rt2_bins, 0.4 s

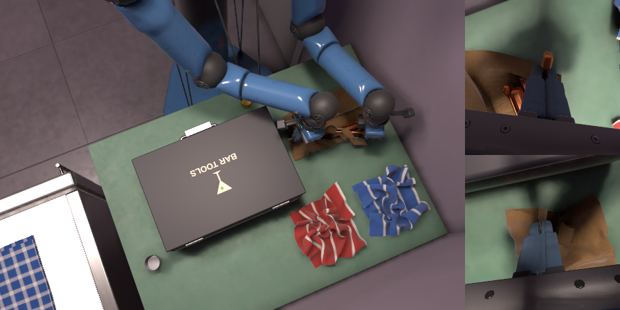R 422 107 69, 2 -16 -99, -100 -2 -2, 2. L 493 320 64, 13 17 -98, 88 -47 4, 5. Base. Camera 674 -210 1339, -21 8 -97, 37 93 0

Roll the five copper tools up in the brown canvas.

0 150 136 134 138 131 128 255 128 128 128 128 128 128 254 128 128 128
